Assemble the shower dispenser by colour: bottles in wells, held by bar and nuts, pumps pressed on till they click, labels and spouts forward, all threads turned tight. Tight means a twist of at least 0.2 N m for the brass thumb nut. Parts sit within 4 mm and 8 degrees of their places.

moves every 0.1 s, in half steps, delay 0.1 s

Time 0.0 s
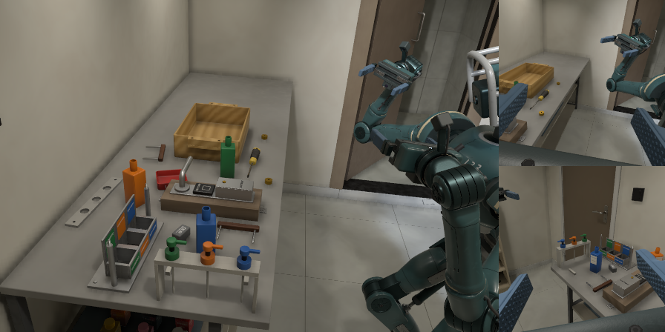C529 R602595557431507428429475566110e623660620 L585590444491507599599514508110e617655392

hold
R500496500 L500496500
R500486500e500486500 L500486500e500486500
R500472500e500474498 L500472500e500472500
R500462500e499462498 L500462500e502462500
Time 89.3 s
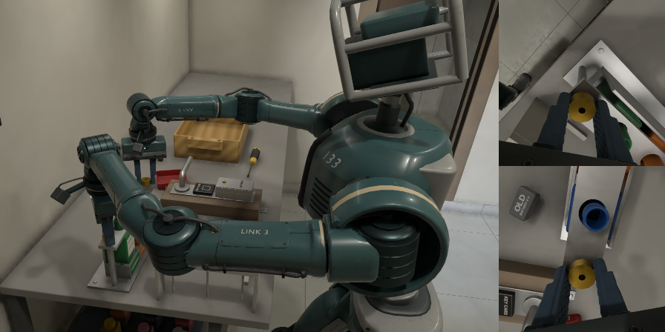C529 R439656494500600499402500478026e506609528 L432656433501600500467500594026e479608376

R502500500499610498500 L498500500500610500500
R502500500499610498500 L498500500500610500500
R502500500499610498500 L498500500500610500500
R502500500499610498500 L498500500500610500500
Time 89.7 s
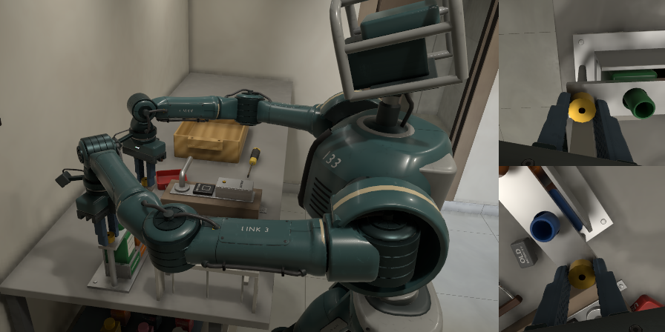C529 R439656494499600499424500565026e507610527 L432656433501600500556500583026e479606375

R502500500499610498500 L498500500500610500500
R502500500499610498500 L498500500500610500500
R502500500499612498500e501514496 L500500502500612498500e501502504
R502500500499610498500 L500500502499610498500
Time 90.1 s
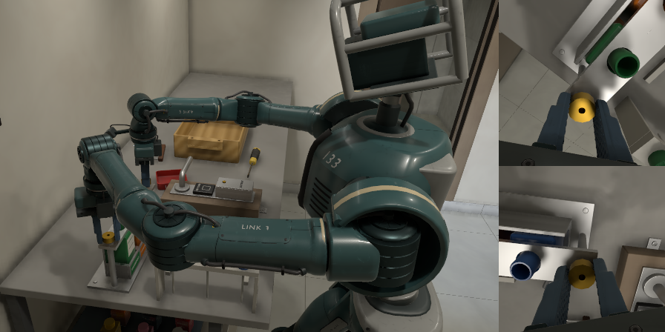C529 R439656494499600499485501599026e507611527 L432656433501600500597499526026e479605375

R502500499499610498500 L500500502500610498500
R502500499498610500500 L500500502500610498500
R502500499498610500500 L500500500500610498500
R502500499497608497500 L500500500500610498500
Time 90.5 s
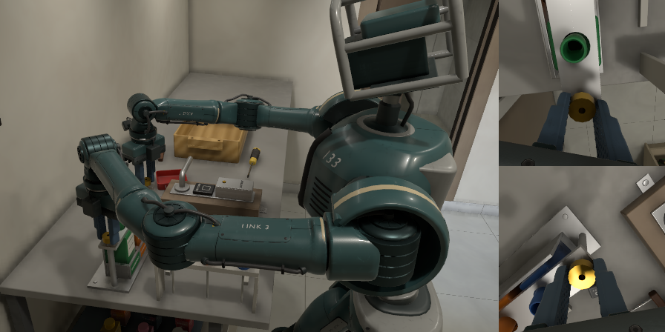C529 R439656494499600500563501578026e507614526 L432656433501600499585499447026e479605375

R502502499496610499500 L500500500500610498500
R502502499498612500500 L500500500500610498500
R502502499499610498500 L500500500500610498500
R502502499499610498500 L500500500500612500500
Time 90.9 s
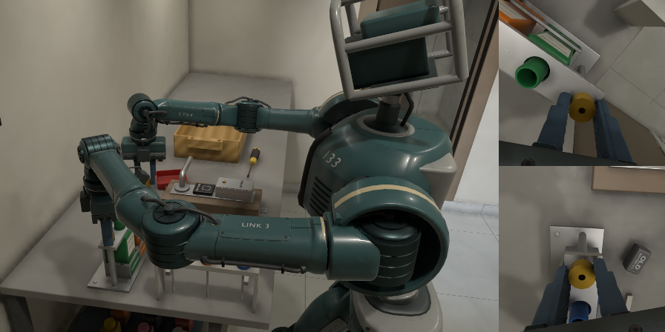C529 R439656494499600500600501497026e506616525 L432656433500600500509500400026e478604375

R502502499498610500500 L500500500498610500500
R502502499499602498500 L500500500499602498500
R502502499499564498500 L500500500500566500500
R500502498498524500500 L500500500500524500500
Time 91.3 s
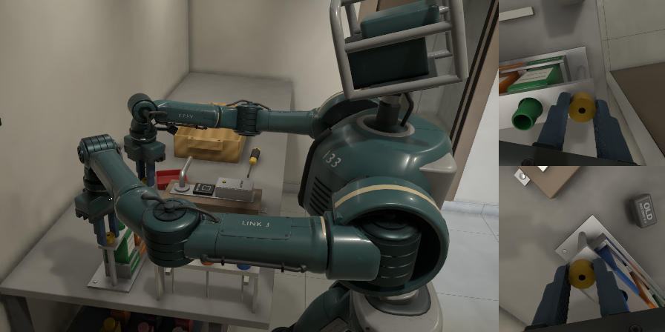C529 R439656494499600500571500430026e506618525 L432656434501600500438500422026e478603375

hold
hold
R500502498500500498510 L500500500500500500510
hold
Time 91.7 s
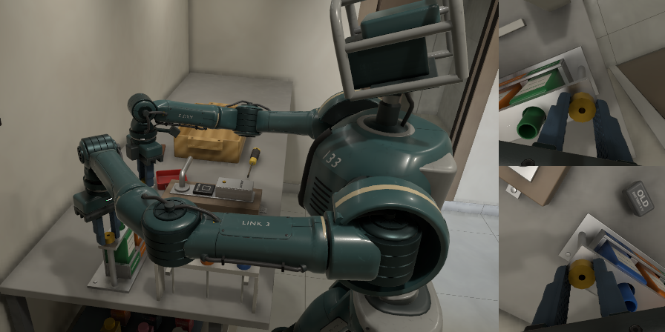C529 R439656494499600499568500426026e506618525 L432656434501600500435500424026e478603375

R500500500
hold
R500498502500492502500 L500500500500492500500
R500498500500454500500 L500500500500454500500
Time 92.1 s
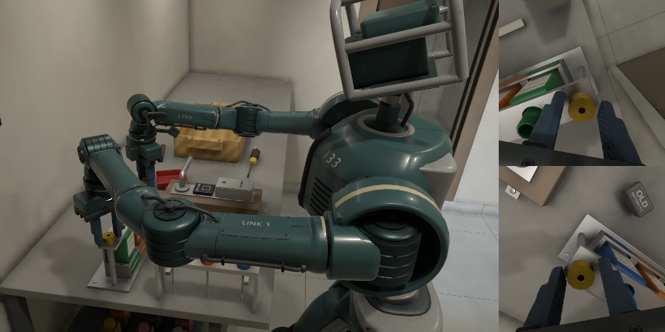C529 R439656494500600500568500427036e506618524 L432656434500600500435500424036e478603375

R500500500500412500500 L500500500500414500500
R500500500500394500500 L500500500500394500500
R500500502500390500500 L500500500500388500500
R500500500500390500500 L500500500500390500500e502510499
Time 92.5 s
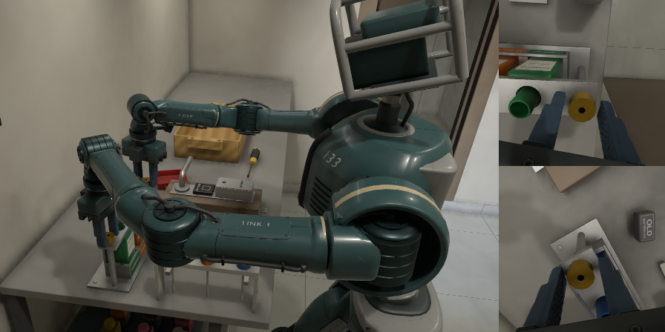C529 R439656494500600500598500481036e506616525 L432656433501600500492500400036e478604375

R500500500502390500500 L500502500500390500500
R500498500501390502500 L500500500500390500500
R500498500500390500500 L500498500500390502500
R500500500500390500500 L500500500500390502500
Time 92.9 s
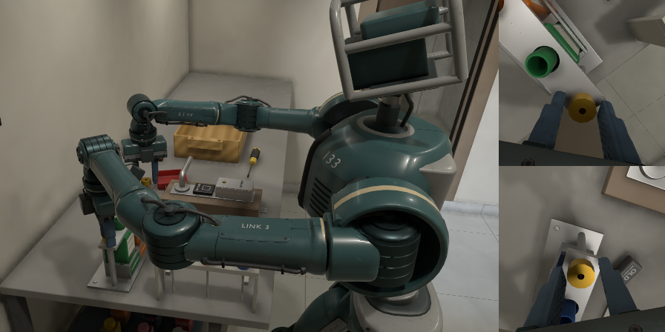C529 R439656494499600500586500551036e506614526 L432656433501600500560499420036e479605375

R498500500500390500500 L500502500500390500500
R498500501502390500500 L500500500502390500500
R500500502502390500500 L502500500500390502500
R500500500500390500500 L500500500500390500500
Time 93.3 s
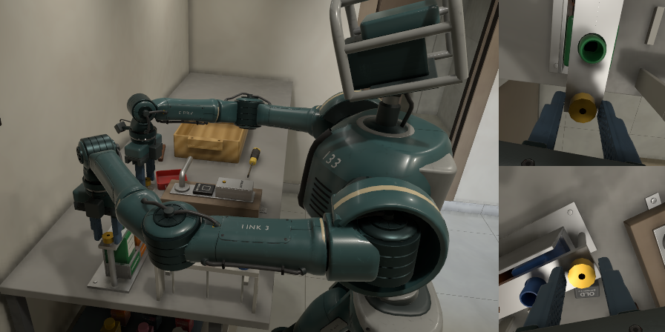C529 R439656494499600500522500598036e506612527 L432656433501600500599499490036e479606375

R500500500500388500500 L500500502500390500500
R500500500500390500500 L500500500500390502500
R500500500500390500500 L500500500500390502500
R500500500500390500500 L500500500502390500500
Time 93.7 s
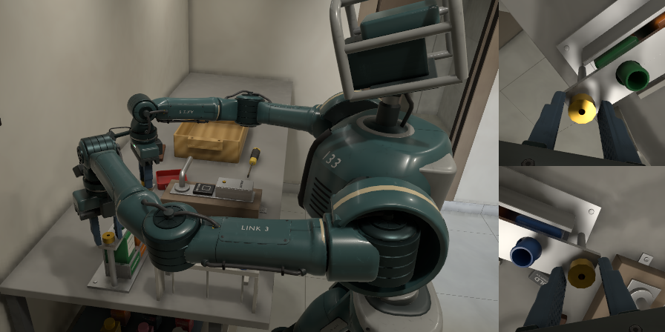C529 R439656494499600500443499582036e507611527 L432656434501600500575500566036e479606375

R500500500502390500500 L500500500502390500500
R500500500501390502500 L500500500500390500500e501512504
R500500498500390500500 L500500500500390500500
R500500500500390500500 L500502500500390500500
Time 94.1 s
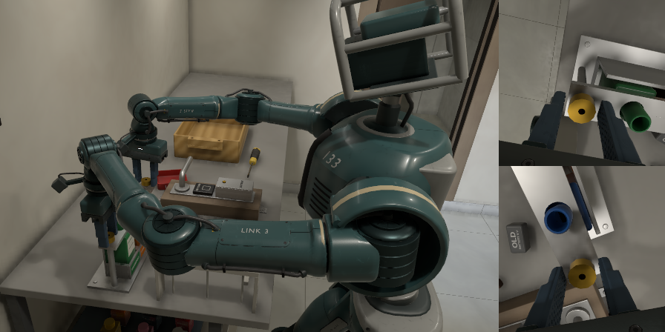C529 R439656494498600500400498504036e507609528 L432656433501600500493500600036e479608375

R500500500500390500500 L500500500500390500500
R500500500502390500500 L500500500500390500500
R500500500502390500500 L500500500500390500500
R500500498500390500500 L500500500500390500500
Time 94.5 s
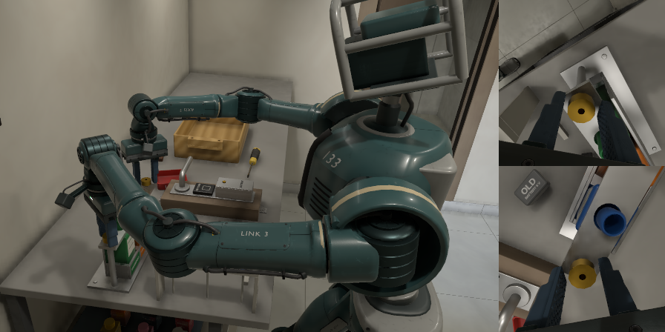C529 R439656494499600499429499429036e507608528 L432656433500600500422500562036e479610376

R500500500500392500500 L502500500498390500500
R500500502502390500500 L502500500498390500500
R500500500502396500500 L500500500500396502500
R500500498500436500500 L500500500500436500500
